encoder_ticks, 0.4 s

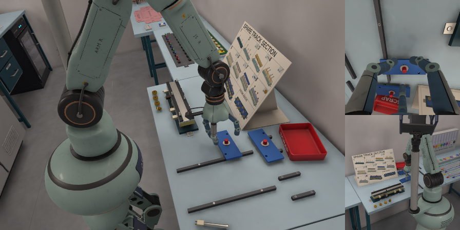R joints 2 23 127 -13 25 -50, 377 -41 61, 0 -10 -99, 50 86 -9, 63, tips 0 -21 150, 23 13 150, -61 36 147. Torso joints 308. Base. Camera 179 -620 677, 7 77 -63, 97 -20 -13
2074,2309,3490,1901,2338,1476,63,0,-21,150,23,13,150,-61,36,147,308,0,0,2048

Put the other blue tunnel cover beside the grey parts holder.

2074,2309,3490,1900,2337,1476,46,0,-8,146,11,6,148,-62,36,147,308,0,0,2048
